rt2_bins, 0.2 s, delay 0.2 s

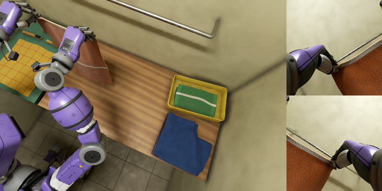R 691 -144 510, 76 0 -65, 65 0 76, 0, tips 16 39 126, 21 50 126, 4 48 126, -13 46 121. L 691 73 511, 77 0 -64, -64 0 -77, 0, tips 14 -36 125, 21 -48 125, 4 -48 126, -13 -47 122. Base. Camera 395 -471 987, 32 8 -94, 39 -92 5

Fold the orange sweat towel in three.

0 137 128 124 128 128 128 255 128 128 128 128 128 128 128 128 128 128 128 128 137 128 124 128 128 128 255 128 128 128 128 128 128 128 128 128 128 128 128 128 128 128
